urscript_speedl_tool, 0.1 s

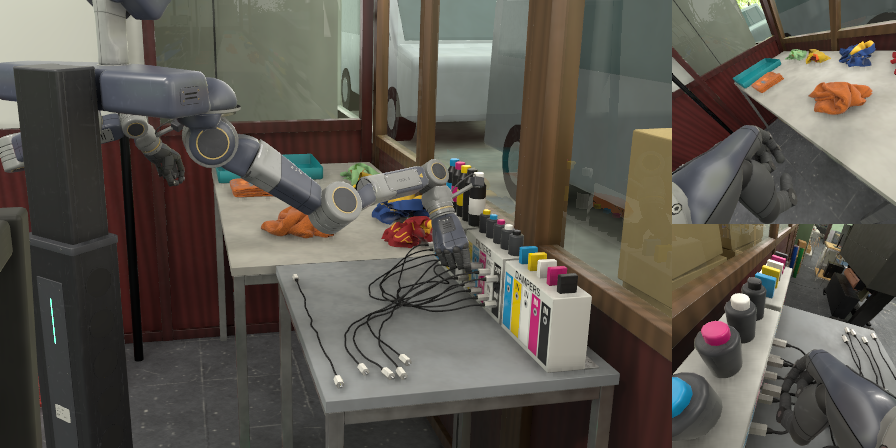R 307 602 1706, 34 93 12, 0 13 -99, 0, tips 15 39 106, 19 53 108, 7 45 63, -10 43 56, -22 42 50. L -440 497 2117, 26 97 -4, -16 0 -99, 7, tips 18 -31 106, 18 -63 108, 7 -44 74, -10 -40 66, -21 -40 59. Base. Camera 692, 0 28 96, 100 0 0

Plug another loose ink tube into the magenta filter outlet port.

speedl(in_tool([0.021, -0.007, 0.008, 0.05, 0.08, -0.02]), a=5) # right
rq_move(253) # right
set_thumb([0.000, 0.000, 0.000]) # right
set_index([0.000, 0.000, 0.000]) # right
set_middle([0.000, 0.000, 0.000]) # right
set_ring([0.000, 0.000, 0.000]) # right
set_little([0.000, 0.000, 0.000]) # right
speedl(in_tool([0.000, 0.000, 0.000, 0.00, 0.00, 0.00]), a=5) # left
rq_move(237) # left
set_thumb([0.000, 0.000, 0.000]) # left
set_index([0.000, 0.000, 0.000]) # left
set_middle([0.000, 0.000, 0.000]) # left
set_ring([0.000, 0.000, 0.000]) # left
set_little([0.000, 0.000, 0.000]) # left
set_base([0.000, 0.000, 0.00])
